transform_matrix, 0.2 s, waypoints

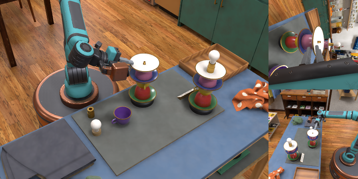R 616 64 237, 16 89 -43, 5 43 90, 16. Camera 1503 -449 1022, -63 39 -67, 50 87 3
matrix: -0.987 0.046 0.155 0.616 0.160 0.433 0.887 0.064 -0.026 0.900 -0.435 0.237; gripper: 0.016

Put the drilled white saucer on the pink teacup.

matrix: -0.987 0.046 0.155 0.615 0.159 0.434 0.887 0.052 -0.026 0.900 -0.435 0.238
